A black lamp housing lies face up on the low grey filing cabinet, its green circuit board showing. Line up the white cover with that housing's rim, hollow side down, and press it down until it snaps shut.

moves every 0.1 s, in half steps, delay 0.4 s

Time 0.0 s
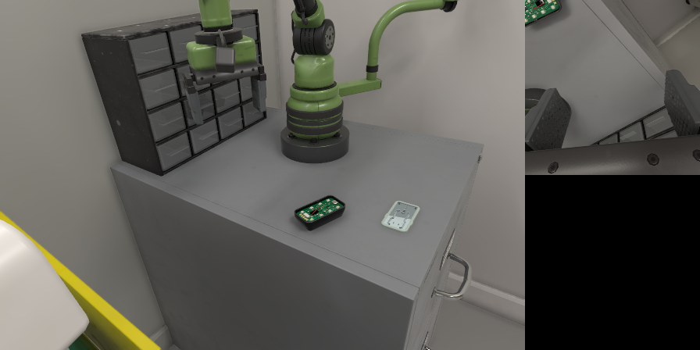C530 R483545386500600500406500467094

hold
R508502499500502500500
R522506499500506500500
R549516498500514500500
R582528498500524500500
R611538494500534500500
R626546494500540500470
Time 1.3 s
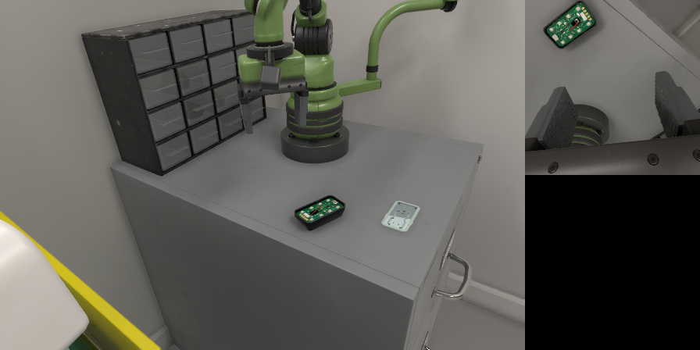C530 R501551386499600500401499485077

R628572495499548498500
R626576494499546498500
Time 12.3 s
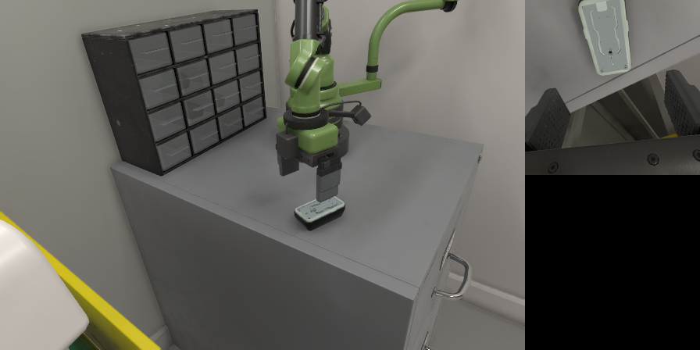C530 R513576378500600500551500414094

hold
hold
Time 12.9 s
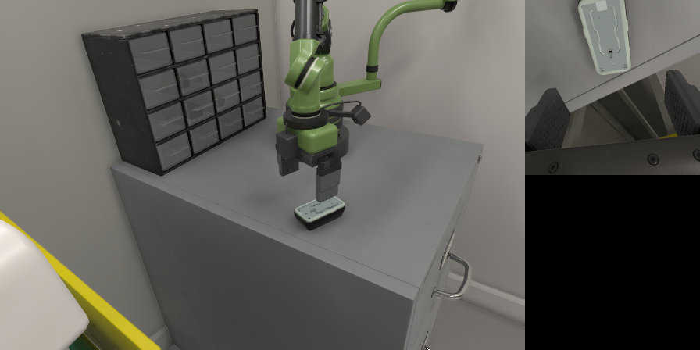C530 R513576377500600500551500414094

done
